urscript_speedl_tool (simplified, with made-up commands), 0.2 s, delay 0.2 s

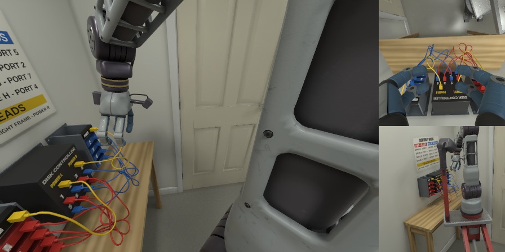R -212 239 334, -19 98 -3, 14 0 -99, 52, tips 19 -34 134, 18 34 134, -18 34 133, -18 -34 133. Base. Camera 1414, 0 51 86, 100 0 0

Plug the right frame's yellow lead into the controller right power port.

speedl(in_tool([0.000, 0.000, 0.000, 0.00, 0.00, 0.00]), a=5)
rq_move(148)
set_thumb([0.000, 0.000, 0.000])
set_index([0.000, 0.000, 0.000])
set_middle([0.000, 0.000, 0.000])
set_ring([0.000, 0.000, 0.000])
set_base([0.000, 0.000, 0.00])
